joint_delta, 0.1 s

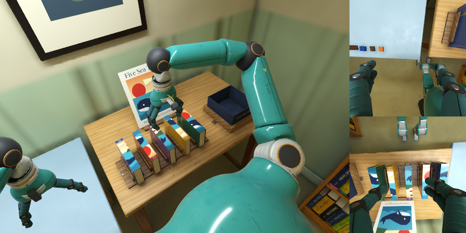R joints 148 58 -81 103 123 -97 -11, 424 -64 270, 0 0 -100, 0 100 0, 81, tips 0 -54 145, 12 44 146, -12 44 146. L joints 143 109 -82 123 -60 106 -42, 359 342 240, 0 0 -100, 0 -100 0, 126, tips 0 75 145, 12 -74 147, -12 -74 147. Torso joints 353. Base. Camera -28 170 783, 61 -37 -70, -56 -83 -5

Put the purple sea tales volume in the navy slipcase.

R464494490500463524488482t500509500i500488500m500488500 L499502501500498503498500 B500500500
